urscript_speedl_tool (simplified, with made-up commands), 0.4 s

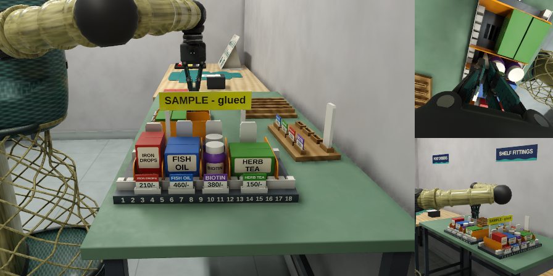R -47 227 1143, 0 100 0, -100 0 -3, 8. Base. Camera 384, 0 33 94, 100 1 0

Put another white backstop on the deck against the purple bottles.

speedl(in_tool([-0.002, 0.002, 0.044, 0.00, 0.00, 0.00]), a=5)
rq_move(255)
set_base([0.000, 0.000, 0.000])
